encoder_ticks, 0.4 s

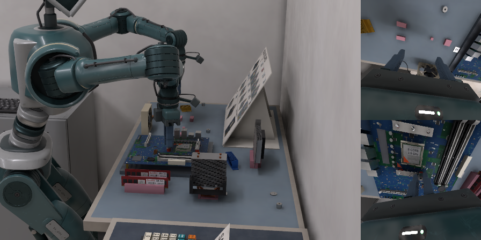R joints 106 33 -118 119 -87 67 -103, 371 -114 63, 0 0 -100, 9 -100 0, 12. L joints 101 45 -102 105 96 -84 42, 453 188 125, 1 1 -100, -29 -96 -1, 80. Torso joints 345. Base. Camera 101 -1721 708, 18 93 -33, 98 -19 0
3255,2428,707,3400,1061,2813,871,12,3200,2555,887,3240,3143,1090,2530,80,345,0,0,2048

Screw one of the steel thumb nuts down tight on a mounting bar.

3268,2427,697,3400,1070,2804,1460,8,3202,2554,888,3240,3145,1087,2530,80,343,0,0,2048
